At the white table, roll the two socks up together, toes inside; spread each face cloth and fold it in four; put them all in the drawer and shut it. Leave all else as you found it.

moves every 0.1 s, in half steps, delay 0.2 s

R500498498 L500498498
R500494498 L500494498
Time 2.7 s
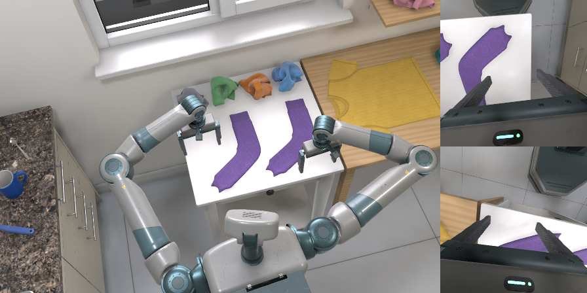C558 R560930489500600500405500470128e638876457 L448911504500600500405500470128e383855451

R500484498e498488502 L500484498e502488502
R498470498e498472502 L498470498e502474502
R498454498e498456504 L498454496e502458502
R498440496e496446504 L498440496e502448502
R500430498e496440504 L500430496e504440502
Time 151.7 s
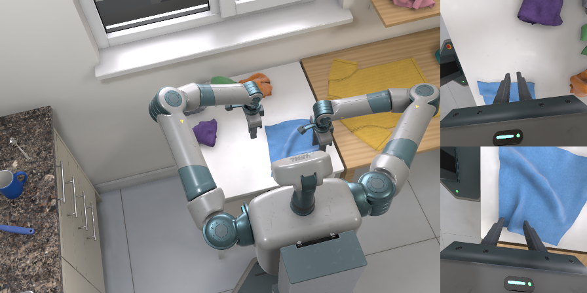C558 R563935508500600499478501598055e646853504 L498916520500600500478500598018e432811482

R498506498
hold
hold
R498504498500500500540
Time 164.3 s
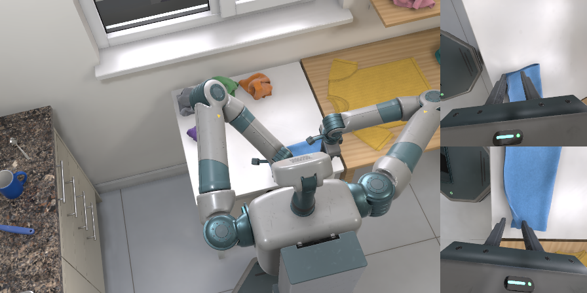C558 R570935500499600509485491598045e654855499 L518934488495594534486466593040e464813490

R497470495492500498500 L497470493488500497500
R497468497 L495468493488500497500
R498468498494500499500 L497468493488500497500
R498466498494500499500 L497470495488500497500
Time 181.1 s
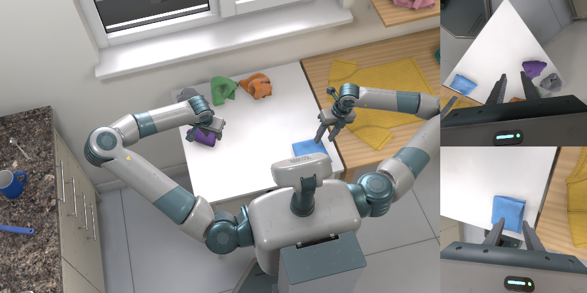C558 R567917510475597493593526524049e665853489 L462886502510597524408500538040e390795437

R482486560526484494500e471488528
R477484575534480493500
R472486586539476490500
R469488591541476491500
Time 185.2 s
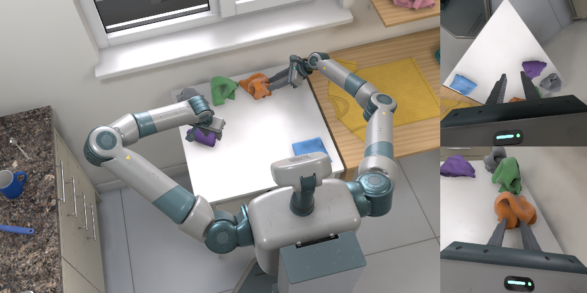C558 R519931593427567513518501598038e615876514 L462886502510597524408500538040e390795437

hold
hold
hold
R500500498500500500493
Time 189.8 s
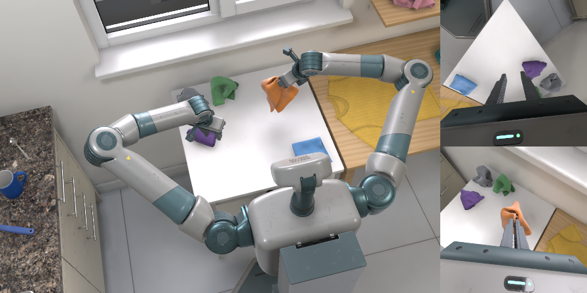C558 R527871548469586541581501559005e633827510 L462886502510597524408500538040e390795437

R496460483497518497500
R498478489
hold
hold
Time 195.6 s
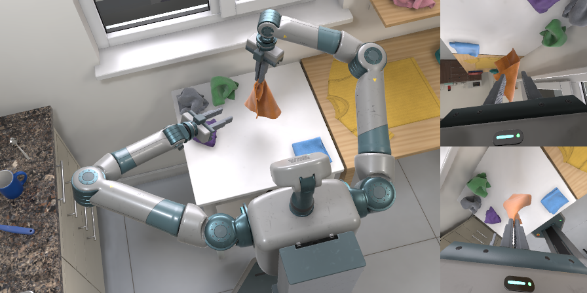C558 R507853539487599496576507435005e594809515 L474881522567543561433500574045e371829423

R507498497
hold
hold
R504498499
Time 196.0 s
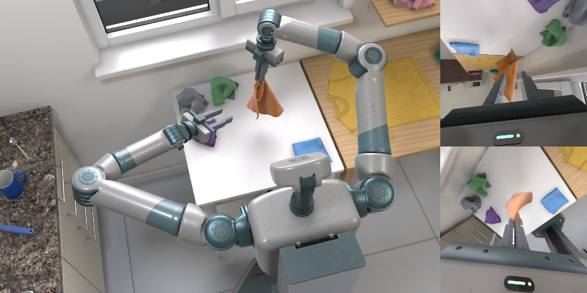C558 R507853539487599496576507435005e594809515 L474881522567543561433500574045e371829423

hold
hold
hold
hold
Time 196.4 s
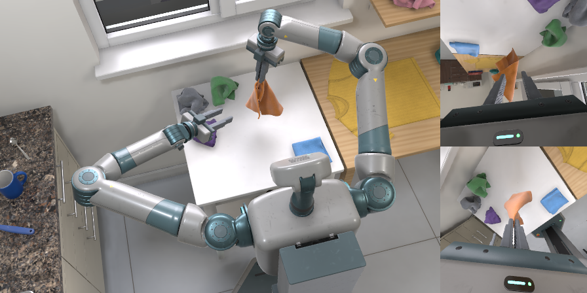C558 R507853539487599496576507435005e594809515 L475881522567543561433500574045e371829423

hold
hold
hold
hold
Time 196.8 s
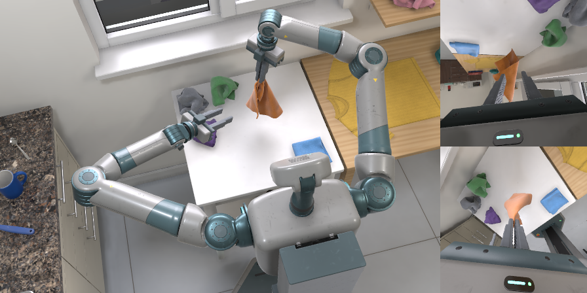C558 R507853539487599496576507435005e594809515 L475881522567543561433500574045e371829423

hold
hold
hold
hold
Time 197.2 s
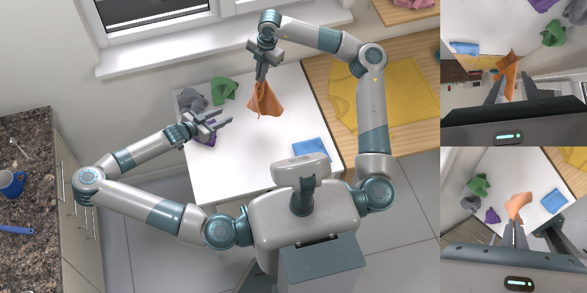C558 R507853539487599496576507435005e594809515 L475881522567543561433500574045e371829423

hold
hold
hold
hold
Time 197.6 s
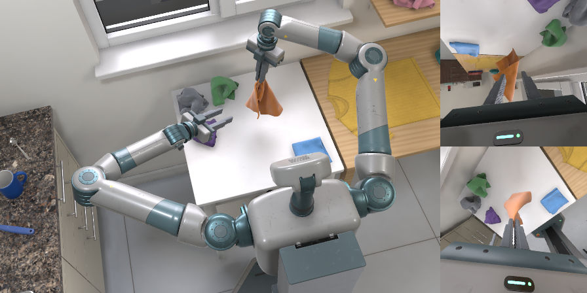C558 R507853539487599496576507435005e594809515 L475881522567543561433500574045e371829423

hold
hold
hold
hold
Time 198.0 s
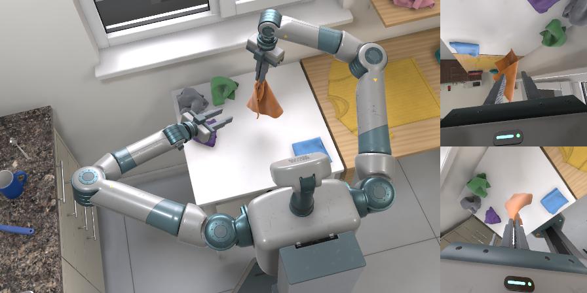C558 R507853539487599496576507435005e594809515 L475881522567543561433500574045e371829423

hold
hold
hold
hold
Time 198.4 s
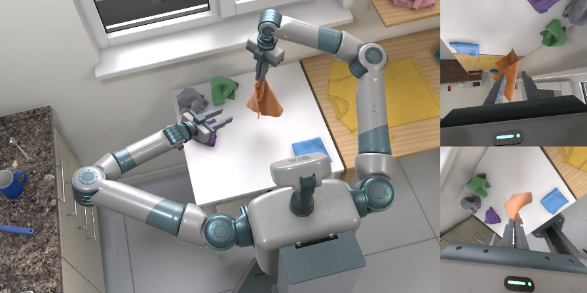C558 R507853539487599496576507435005e594809515 L475881522567543561433500574045e371829423

hold
hold
hold
hold
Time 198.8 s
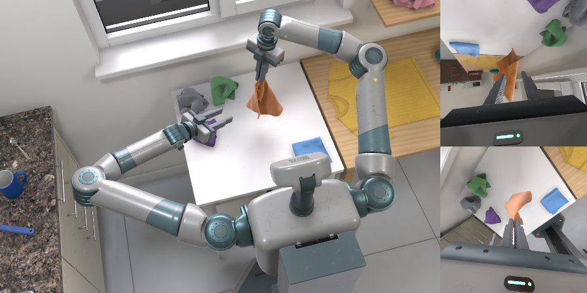C558 R507853539487599496576507435005e594809515 L475881522567543561433500574045e371829423

hold
hold
hold
hold
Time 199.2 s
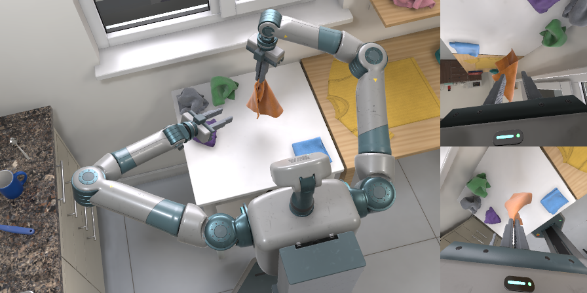C558 R507853539487599496576507435005e594809515 L475881522567543561433500574045e371829423

hold
hold
hold
hold
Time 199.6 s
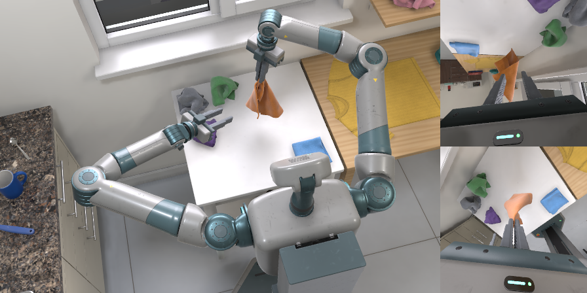C558 R507853539487599496576507435005e594809515 L475881522567543561433500574045e371829423

hold
hold
hold
hold
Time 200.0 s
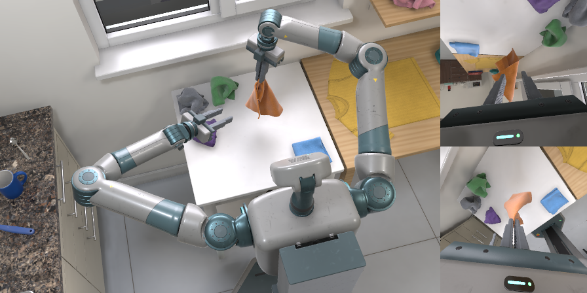C558 R507853539487599496576507435005e594809515 L475881522567543561433500574045e371829423

hold
hold
hold
hold
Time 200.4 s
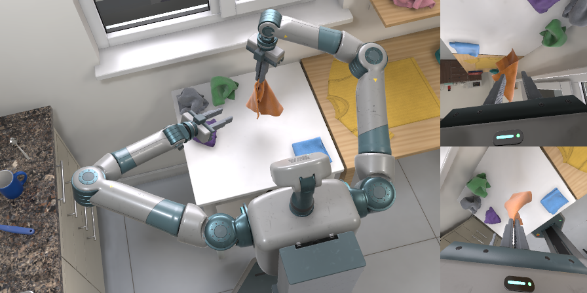C558 R507853539487599496576507435005e594809515 L475881522567543561433500574045e371829423

hold
hold
hold
hold
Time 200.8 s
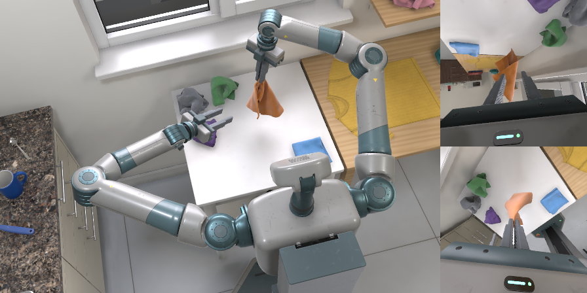C558 R507853539487599496576507435005e594809515 L475881522567543561433500574045e371829423

hold
hold
hold
hold
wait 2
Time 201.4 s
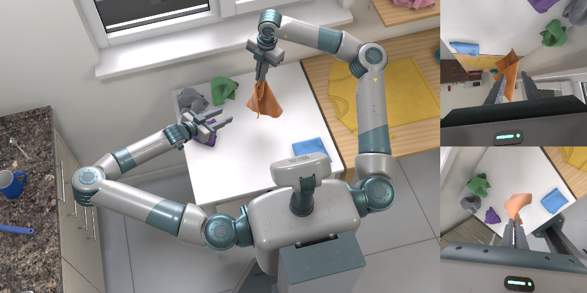C558 R507853539487599496576507435005e594809515 L475881522567543561433500574045e371829423

hold
hold
hold
hold
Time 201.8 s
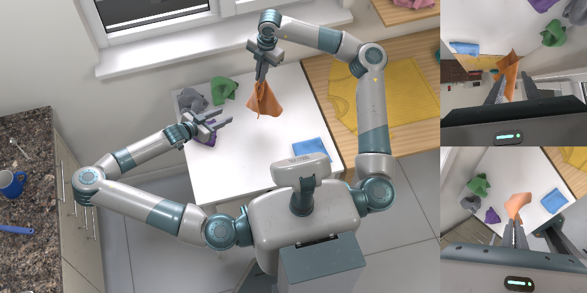C558 R507853539487599496576507435005e594809515 L475881522567543561433500574045e371829423

hold
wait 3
R504498499500502500500 L507498497500498500500
R505498503500506500500 L508498500
R506498508498512500500 L513500499500496498500
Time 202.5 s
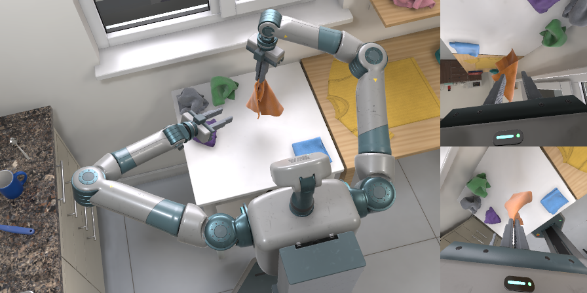C558 R507853539487599496576507435005e594809515 L475881522567543561433500574045e371829423

R509498514498518500500 L514500501502494498500
R512498521496524501500 L520502502505490497500
R515498526496530501500e502496498 L521500505505488497500
R516498530496532501500 L523498505505486495500
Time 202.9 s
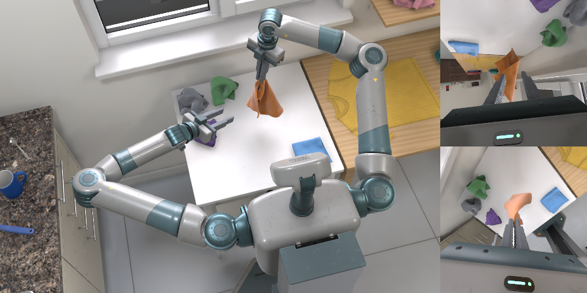C558 R508853540487599496572507431005e594809515 L476881522566542562431500573045e371834423

R518498531496534501500 L525496508505486495500
R517498533496534501500 L525498508507486495500
R517496533494536501500 L525498508507486495500
R515496532494536499500 L525498506507486495500
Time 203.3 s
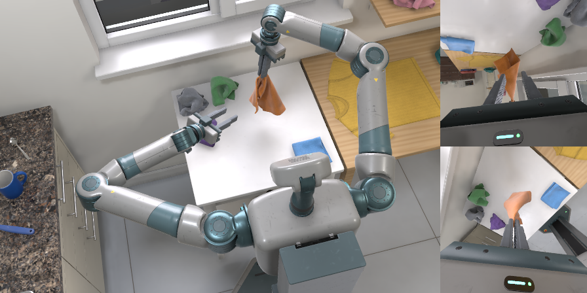C558 R510854545485599495559505420005e595809515 L479882523562539568426500568045e371845425

R515498532494536499500 L525498506505486495500
R516498530496536499500 L525498506505486495500
R516498530496534501500 L525498506505486495500
R516498528496530501500 L523498505505486497500
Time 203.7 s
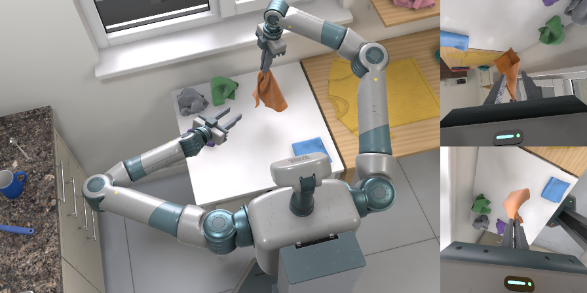C558 R512853550485599495542502409005e595808514 L483882524558536573421500562045e372854429

R513498523496526501500 L520496502505488497500
R511498517498520500500 L514496501
R506498510 L510498500502494498500
R503498503500506500500
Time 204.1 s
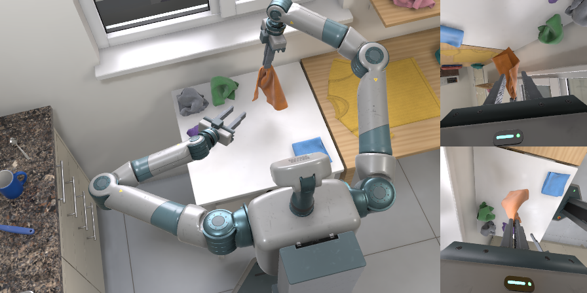C558 R514853556483598495526499403005e595809514 L486882525553533578417500556045e375860434

hold
hold
hold
hold
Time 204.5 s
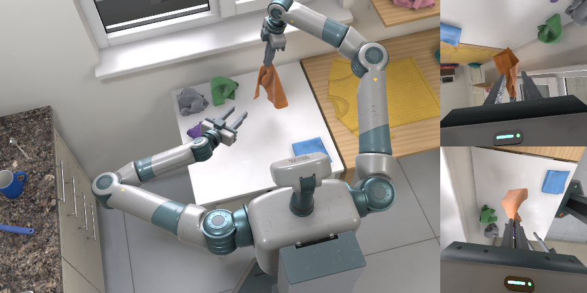C558 R515853557483598495520499402005e595808514 L487882526551531580416500553045e376863436

hold
hold
hold
hold
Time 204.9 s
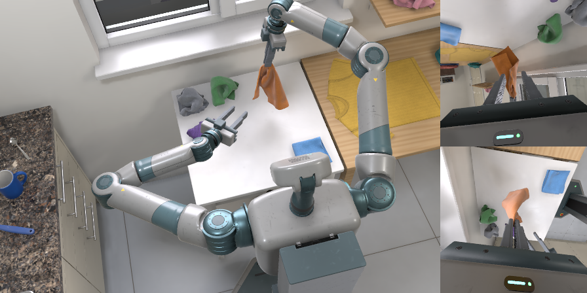C558 R515853557483598495520498402005e595809514 L487882526551531580416500553045e376863436

hold
hold
hold
hold
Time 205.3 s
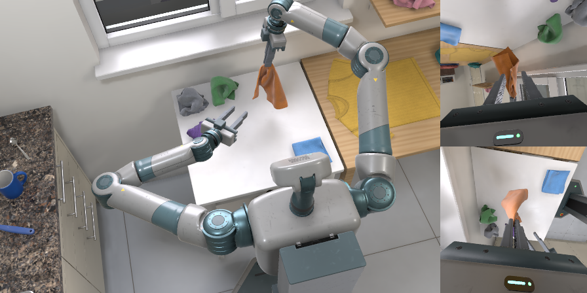C558 R515853557483598495520498402005e595809514 L487882526551531580416500554045e376863436

hold
hold
hold
hold
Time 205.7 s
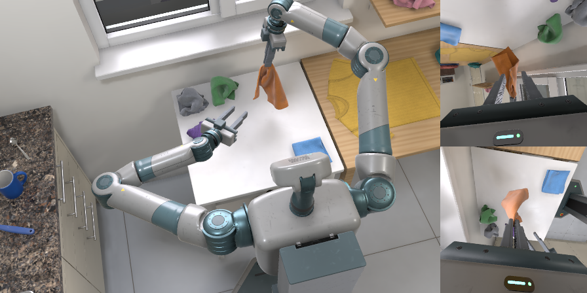C558 R515853557483598495520498402005e595809514 L487882526551531580416500554045e376863436

hold
hold
hold
hold
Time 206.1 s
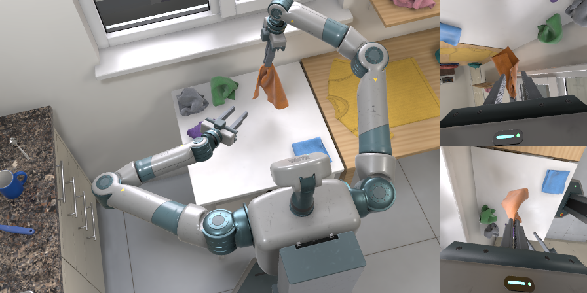C558 R515853557483598495520498402005e595809514 L487882526551531580416500554045e376863436

hold
hold
hold
hold
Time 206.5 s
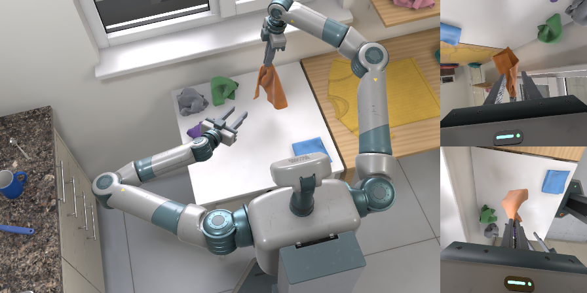C558 R515853557483598495520498402005e595809514 L487882526551531580416500554045e376863436

hold
hold
hold
hold
